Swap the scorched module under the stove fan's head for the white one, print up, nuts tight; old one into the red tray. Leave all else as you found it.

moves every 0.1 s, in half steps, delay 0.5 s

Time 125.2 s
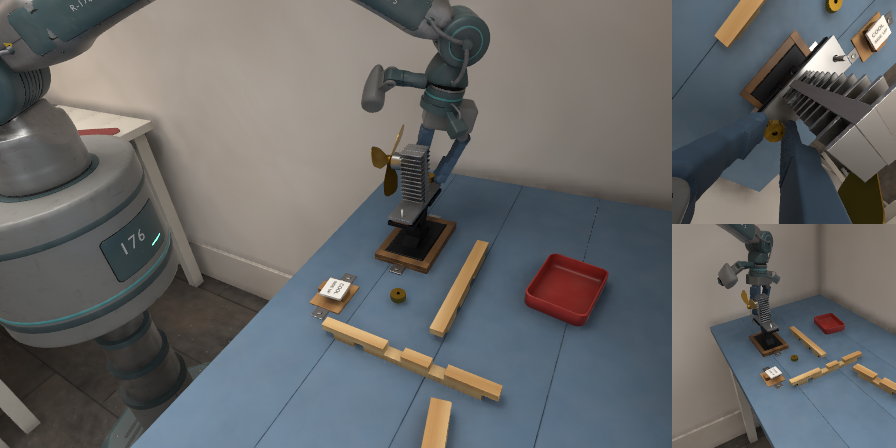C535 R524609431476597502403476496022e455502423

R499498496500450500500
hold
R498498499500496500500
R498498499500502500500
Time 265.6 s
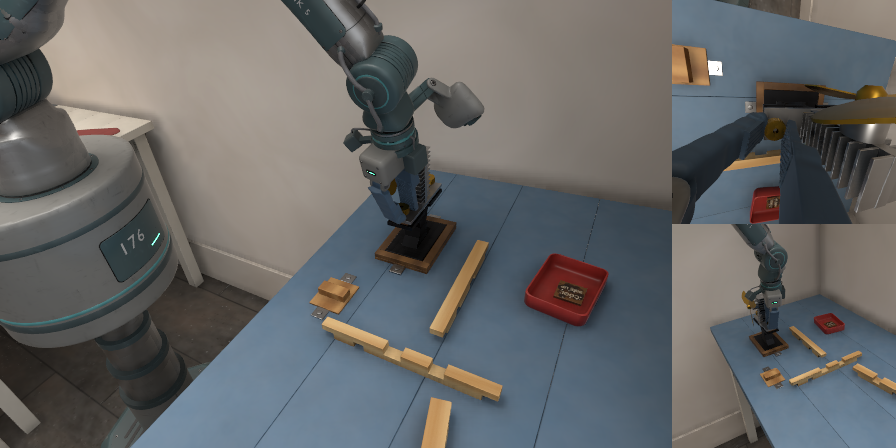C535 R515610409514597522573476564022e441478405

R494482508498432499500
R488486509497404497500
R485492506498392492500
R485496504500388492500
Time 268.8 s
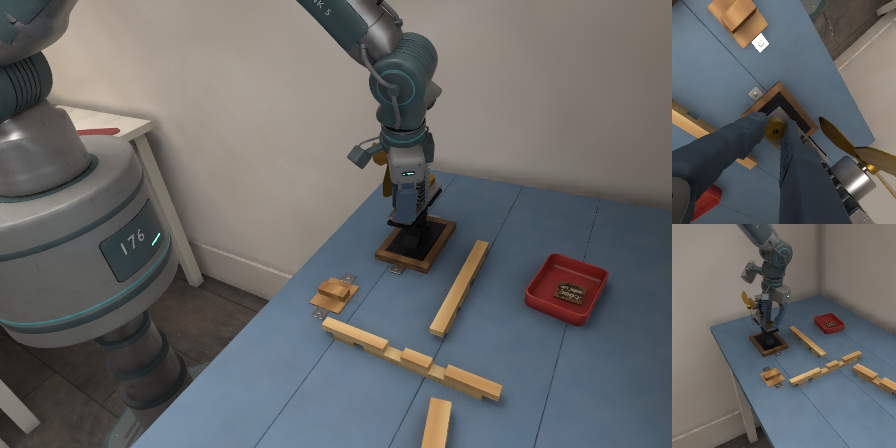C535 R513610411500597524510476597022e444482404

R496498499500502500500
R496496499500498500500
R497490503500484500500
R495484505500464500500
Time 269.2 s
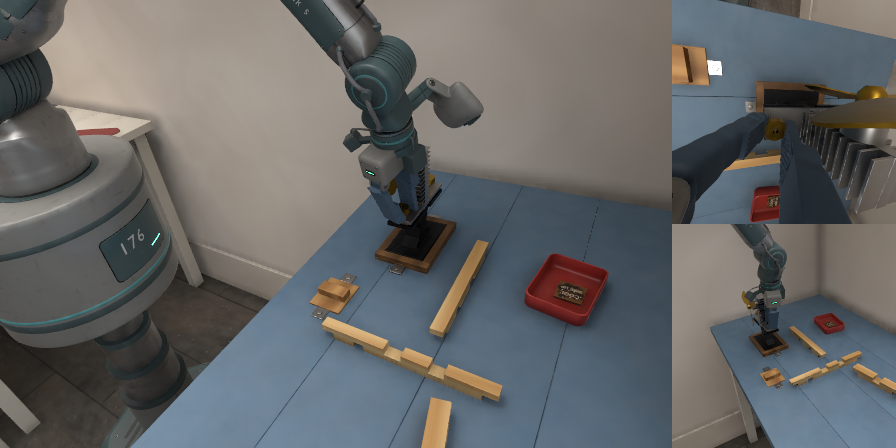C535 R515610409514597521573475563022e441478405

R494482508498432499500
R490486509497404497500
R488492508498392492500
R483496505500390492500
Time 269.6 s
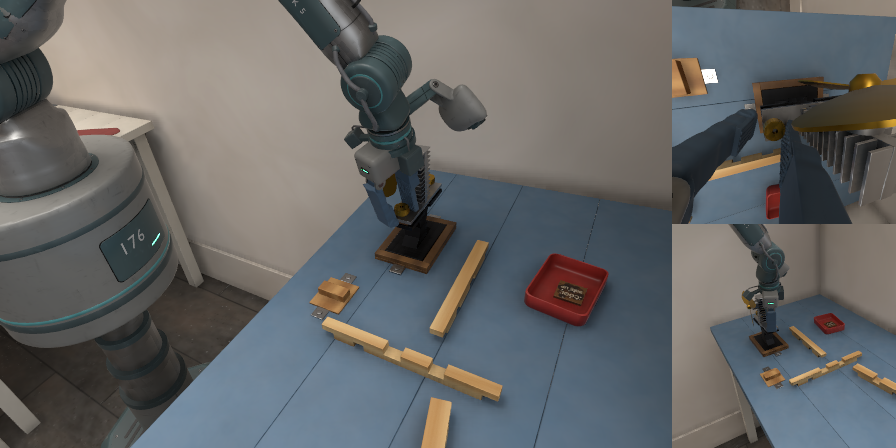C535 R515610409515597521578475558035e441478405

R482496501500388494500
R483498498501388496500
R484500494501388498500
R483500492500388500500
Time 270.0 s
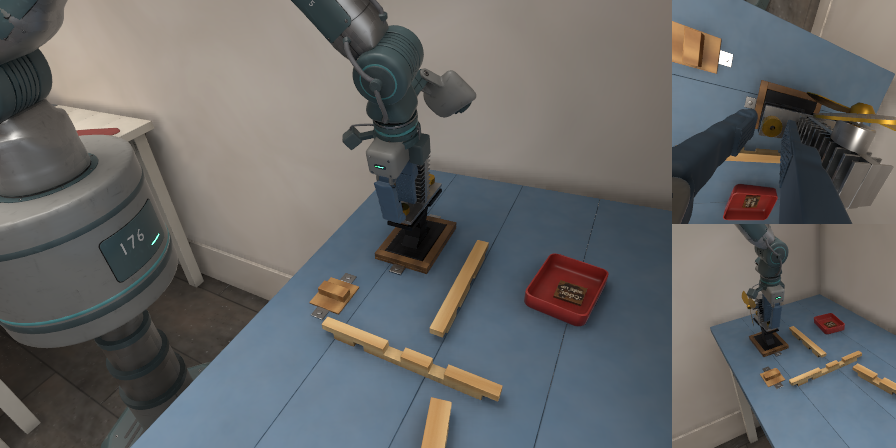C535 R514607411506597524544476587035e442479405

R485502492500388500500
R489506491500392500500
R495510489500418500500
R498512492498448501475
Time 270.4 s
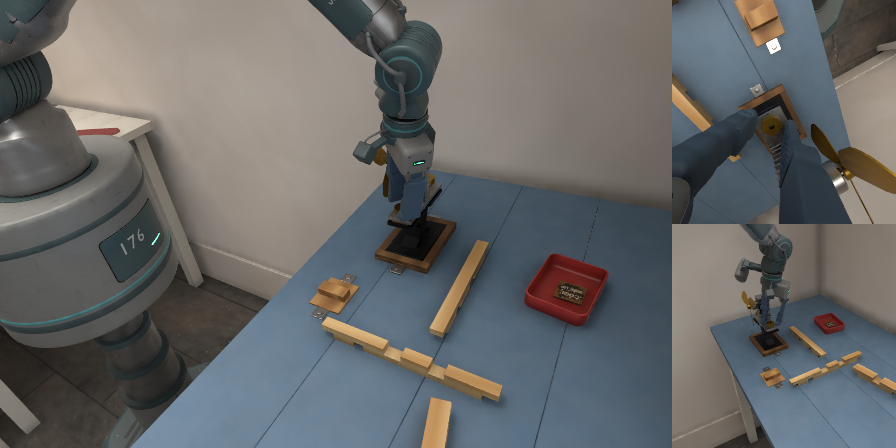C535 R511607411491597523465476591035e445483405

R499508496498476501500
hold
hold
hold
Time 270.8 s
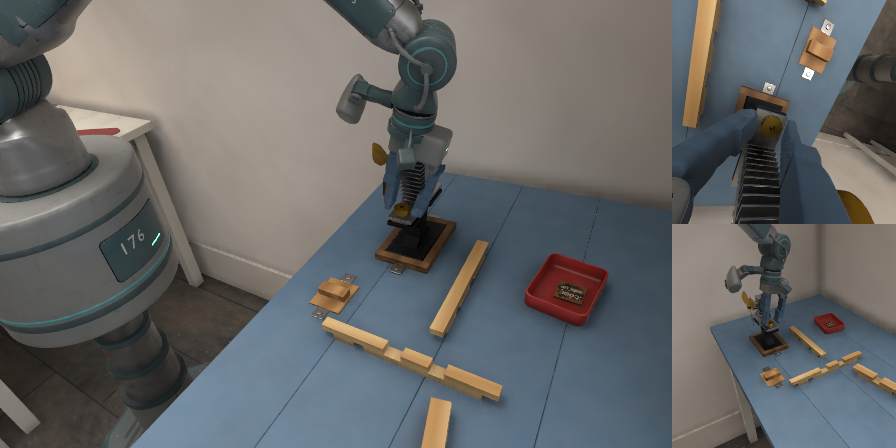C535 R509608409478597510410476537035e448487409

hold
R498498499500506500500
R499498502500532500500
R502498506500564500500
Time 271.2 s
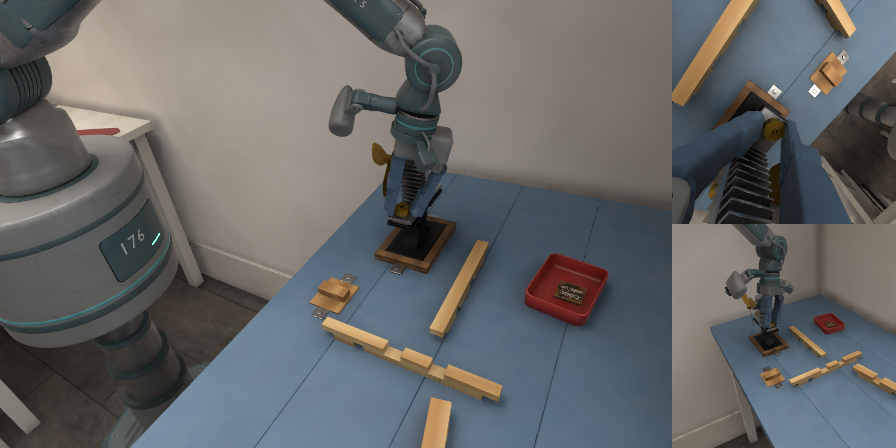C535 R509610408476597503404475514024e449489411

R504498507500594500500
R506498509500612500500
R508498506500620500500
R507496504500620500500
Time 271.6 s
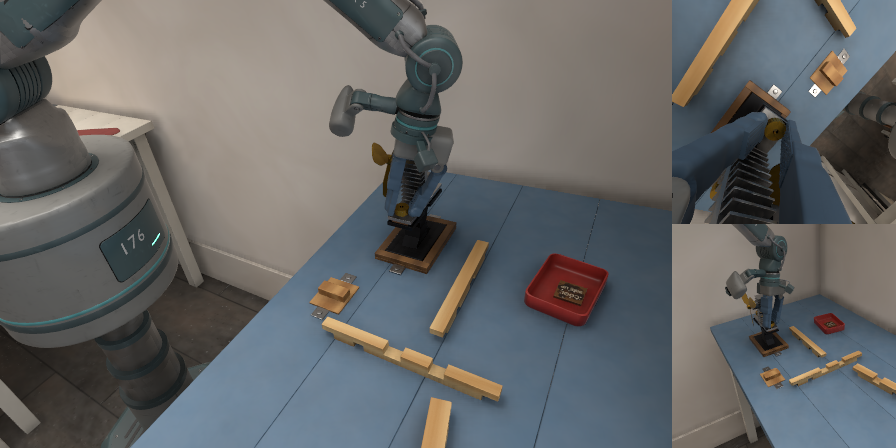C535 R509610408476597504404475516023e449489410

R509496502499620504500
R508496498500620508500
R507496496503618510500
R507496494503616510500
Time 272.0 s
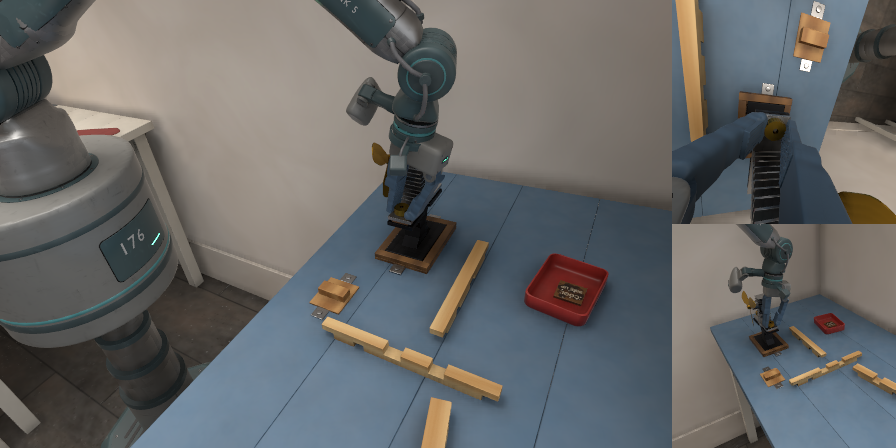C535 R510610410483597517431475569023e448488407

R504496493502602506500
R502496493501582502512
R499496496500548500500
R496496499500518500500
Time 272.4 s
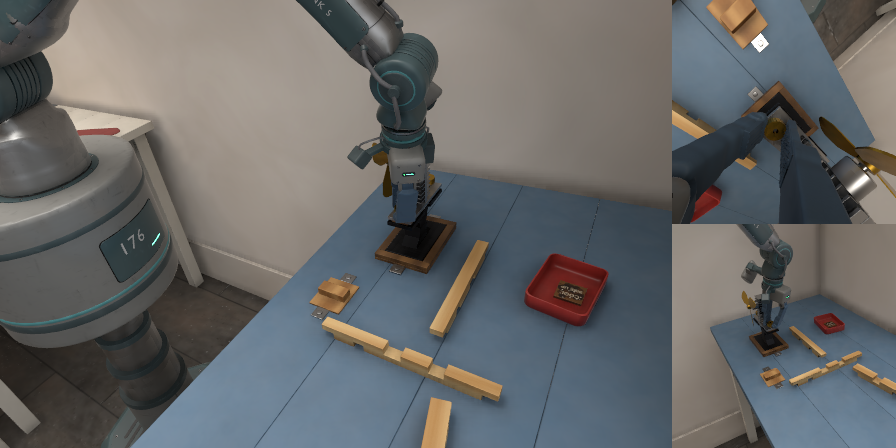C535 R513610411500597525510475596023e444482404

hold
R496498499
hold
hold
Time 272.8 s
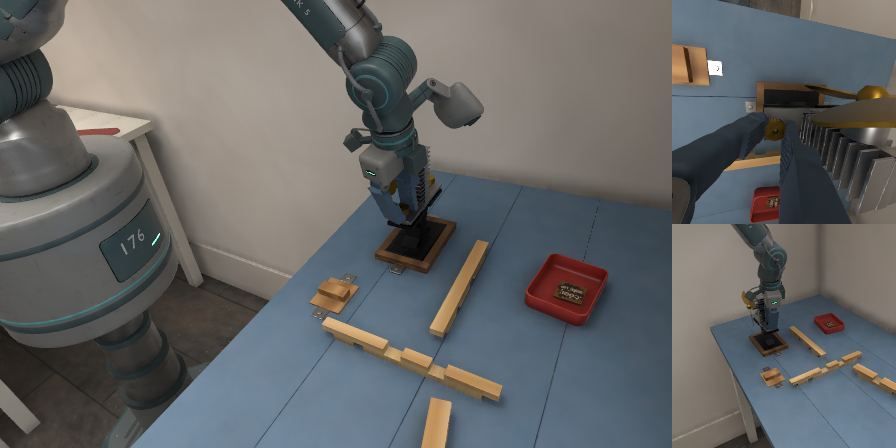C535 R515610409514597521573475564022e441478405

hold
R497490503500482500500
R495484505500462500500
R494482508498432499500
R490486509497404497500
R486490508498390494500
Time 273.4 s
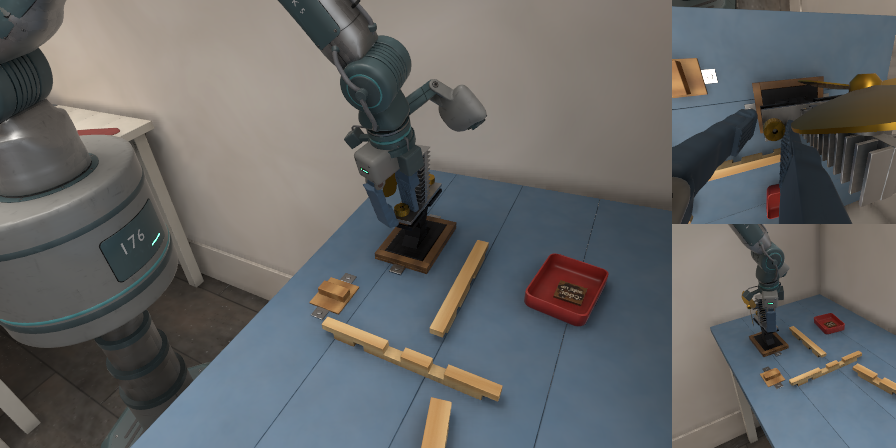C535 R515610409516597520578475557035e441478405

R483496505500390492500
R484498500500390492500
R483498498501388496500
R484498496501388498500
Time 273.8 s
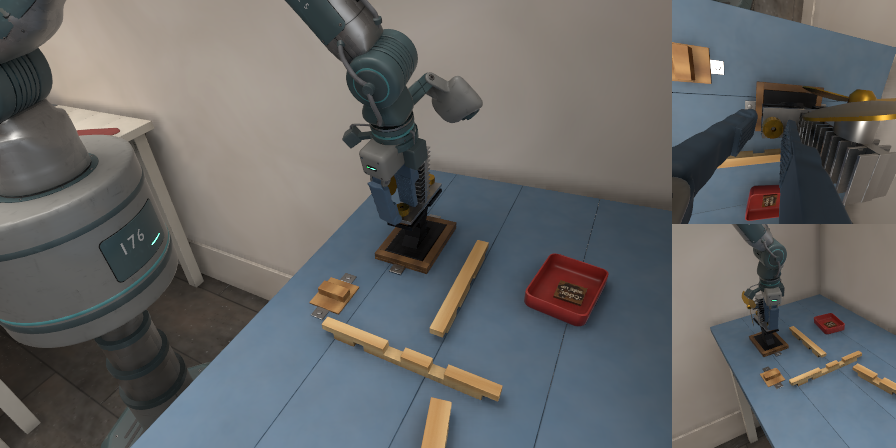C535 R515608410510597523560476576035e441478405

R486498493500388500500
R485502490500388500500
R487508489500392500500
R493512489500418500500
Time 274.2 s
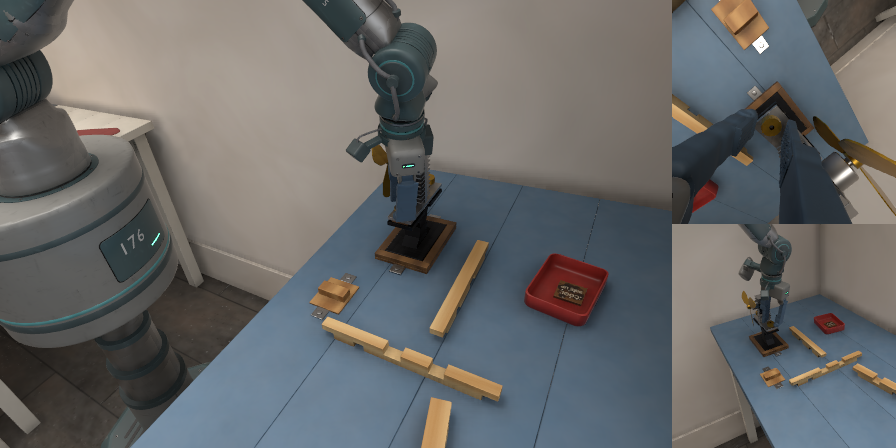C535 R512607411496597524485476596035e444481405

R498512494498448501475
R501506496498476501500
hold
hold
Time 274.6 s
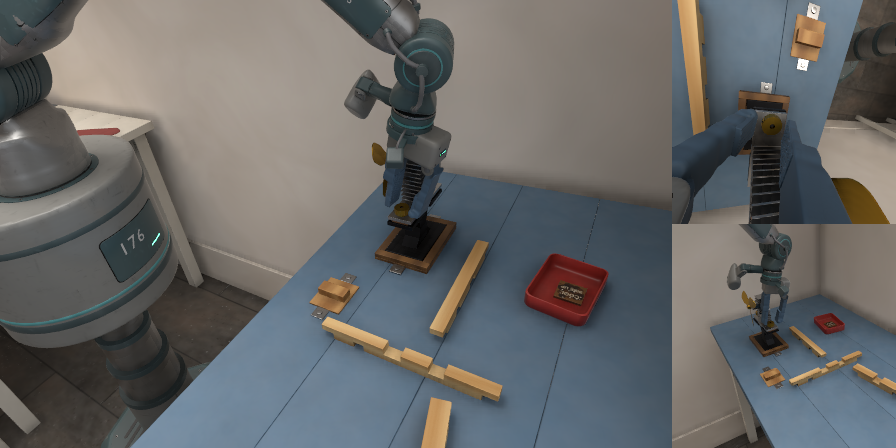C535 R509607410480597514419476554035e447486408

R498498499500506500500
R499498502500532500500
R500498506500566500500
R502498508500594500500
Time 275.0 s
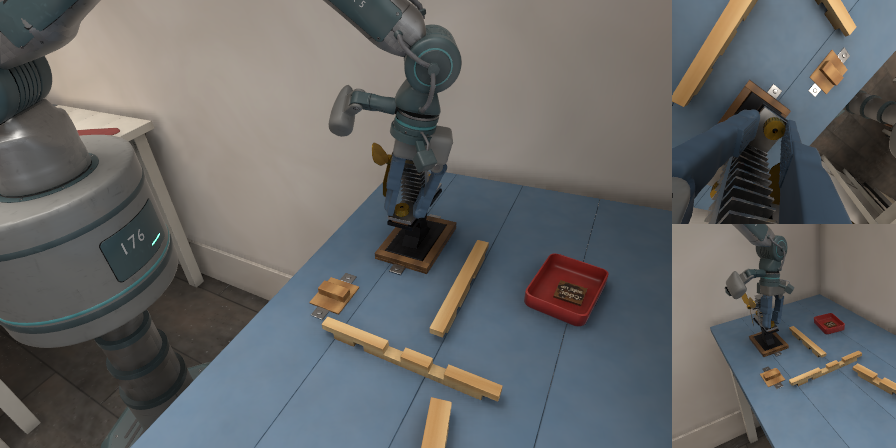C535 R509610408476597504404475514024e449489410

R506498507500612500500
R508498506500620500500
R507498504500620500500
R509498502499620504500
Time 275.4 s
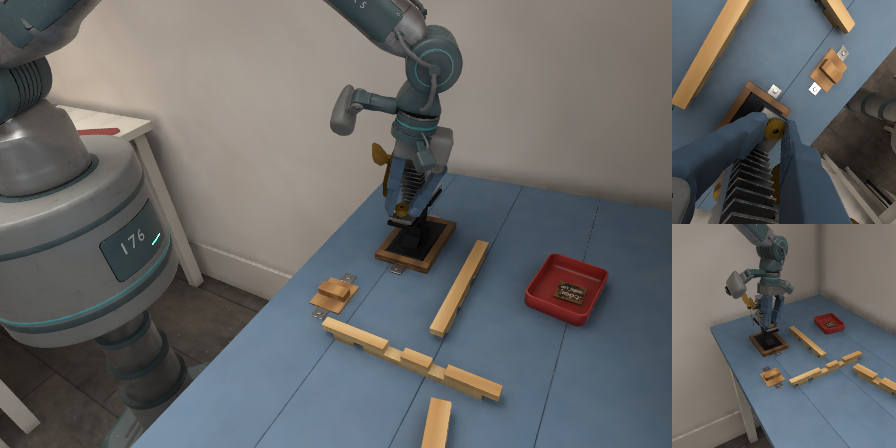C535 R509610409476597506406475523022e449489410

R508498500500620508500
R507498496503620510500
R507498494505616509500
R504498493504602507500
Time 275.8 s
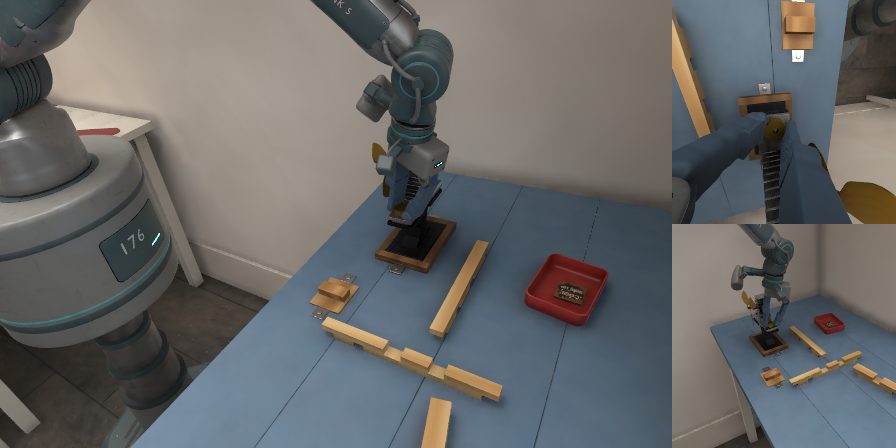C535 R511610411487597521448476582022e447486406

R502498493501582504512
R499498496500550500500
hold
hold
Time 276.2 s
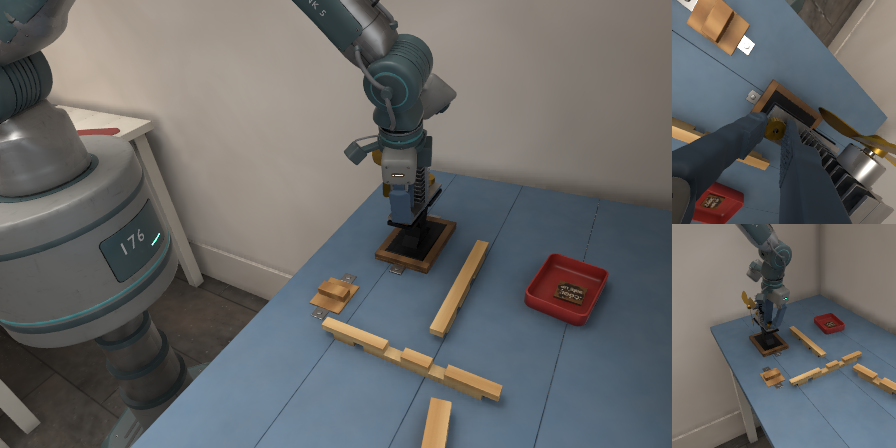C535 R514610410504597525531475592022e443481404

R496496499499496502500
R497490503499484502500
R496484507500464500500
R492482508499432496500
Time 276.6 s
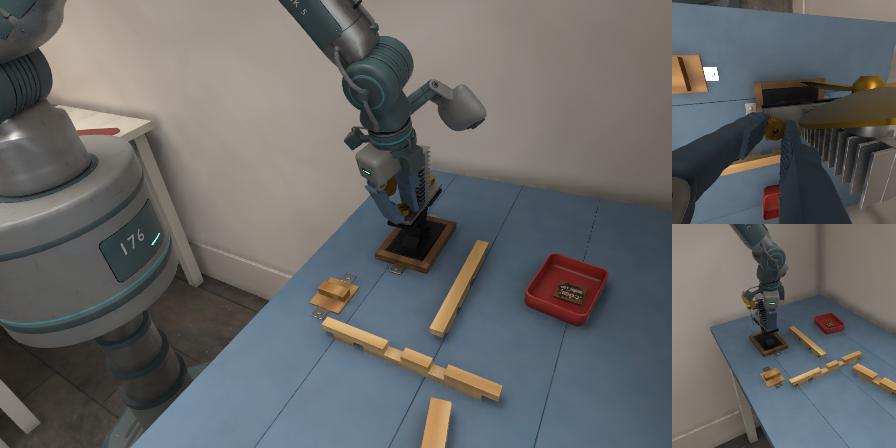C535 R515610409516597521577475558028e441478405

R488486508498404494500
R487492506498392494500
R485496504498390492500
R482498503500388494500
